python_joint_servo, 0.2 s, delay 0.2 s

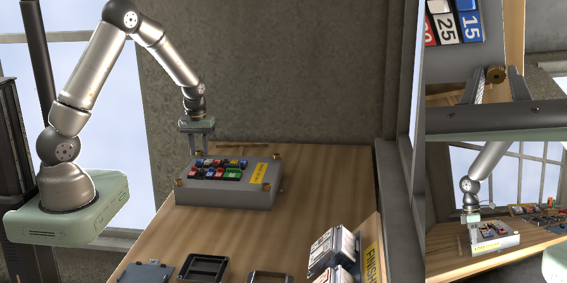R joints -47 30 13 112 -10 39 -25, 300 399 78, 0 1 -100, -100 0 0, 33. Torso joints 549. Camera 779 -1079 703, -26 90 -36, 97 25 -7
arm.servo_j([-0.812, 0.532, 0.222, 1.949, -0.173, 0.675, -0.431])
arm.gripper.move(0.033)
torso.move(0.549)

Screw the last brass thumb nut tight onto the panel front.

arm.servo_j([-0.655, 0.564, 0.424, 1.944, -0.349, 0.708, -1.183])
